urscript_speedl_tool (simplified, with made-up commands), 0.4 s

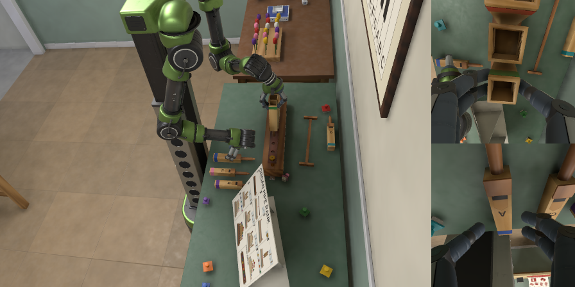R -134 1414 1141, -47 88 8, -17 0 -99, 50, tips 0 -34 145, 12 33 146, -12 33 146. L 91 1171 1191, -2 100 0, 99 2 -16, 29, tips 0 23 144, 12 -23 146, -12 -23 145. Base. Camera 1481, -11 76 64, 99 14 0

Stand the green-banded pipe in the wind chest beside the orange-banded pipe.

right: speedl(in_tool([0.000, 0.000, 0.000, 0.00, 0.00, 0.00]), a=5)
right: rq_move(154)
right: set_thumb([0.000, 0.000, 0.000])
right: set_index([0.000, 0.000, 0.000])
right: set_middle([0.000, 0.000, 0.000])
left: speedl(in_tool([0.001, 0.001, 0.053, 0.00, 0.00, 0.00]), a=5)
left: rq_move(226)
left: set_thumb([0.000, 0.000, 0.000])
left: set_index([0.000, 0.000, 0.000])
left: set_middle([0.000, 0.000, 0.000])
set_base([0.000, 0.000, 0.000])
